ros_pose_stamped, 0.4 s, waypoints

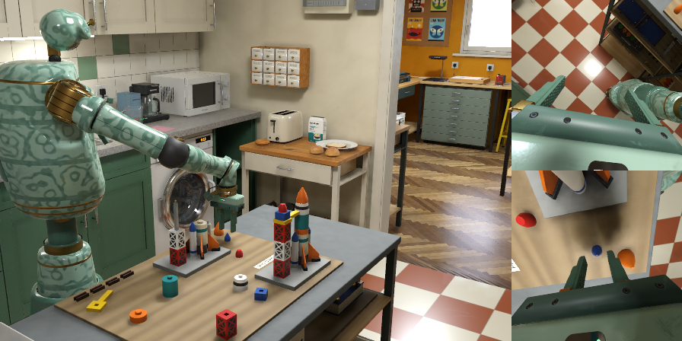R 521 -203 58, -1 0 -100, -53 85 0, 38. L 264 443 271, 43 -25 -87, -51 -86 0, 110. Base. Camera -154 -1830 759, 42 87 -27, 90 -43 0
right_pose: {position: {x: 0.5206, y: -0.2034, z: 0.0583}, orientation: {x: 0.277, y: -0.961, z: 0.000, w: 0.004}}
right_gripper: {position: 0.0377}
left_pose: {position: {x: 0.2644, y: 0.4428, z: 0.2708}, orientation: {x: 0.932, y: -0.253, z: 0.249, w: 0.066}}
left_gripper: {position: 0.1100}
base: {forward: 0.0000, left: 0.0000, turn_left: 0.000}

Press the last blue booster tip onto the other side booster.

right_pose: {position: {x: 0.5201, y: -0.2033, z: 0.0222}, orientation: {x: 0.277, y: -0.961, z: 0.000, w: 0.004}}
left_pose: {position: {x: 0.2643, y: 0.4428, z: 0.2707}, orientation: {x: 0.932, y: -0.253, z: 0.249, w: 0.066}}
base: {forward: 0.0000, left: -0.0002, turn_left: 0.000}
